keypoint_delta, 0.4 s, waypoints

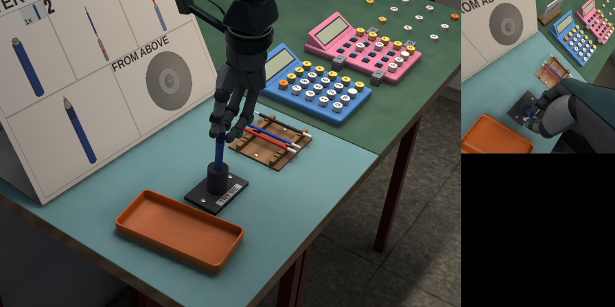R 17 616 810, -33 80 -50, 45 60 66, 11, tips 17 34 124, 22 60 125, 4 60 125. Camera 735, 3 63 78, 100 -5 0

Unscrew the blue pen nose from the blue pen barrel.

R437500508643507488606494478t500517494i499489496m501495498
